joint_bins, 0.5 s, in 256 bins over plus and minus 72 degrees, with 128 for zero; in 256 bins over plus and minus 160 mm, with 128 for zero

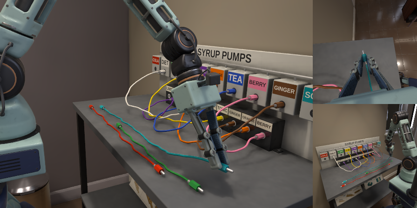R joints 4 24 -24 117 -33 26 82, 442 -309 942, 10 -48 -87, -98 -20 0, 15. Torso joints 335. Base. Camera 49 -727 1221, 47 84 -27, 88 -48 2

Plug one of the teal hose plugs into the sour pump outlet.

153 108 149 125 146 130 65 0 128 128 128 128
